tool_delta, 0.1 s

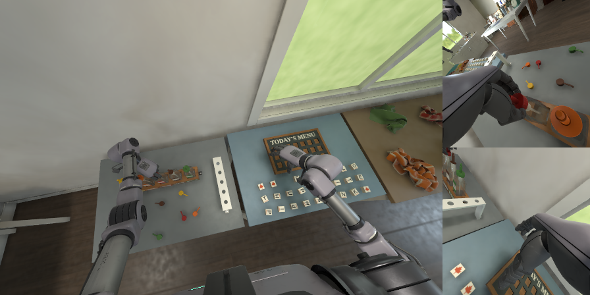R 285 698 197, 0 100 0, -60 0 80, 96, tips 15 -12 123, 26 105 124, 5 106 125, -16 106 122, -40 102 103. L -374 834 162, 0 100 1, -86 0 50, 29, tips 15 -24 124, 22 -68 125, 5 -69 125, -12 -43 56, -28 -40 51. Base. Camera 1789, 0 93 36, 100 0 0

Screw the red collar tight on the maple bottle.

R500500500500500500500t500500500i500500500r500500500 L500498500501502551485t502475492i499514496m500511496r500500500l500500500 B500500500
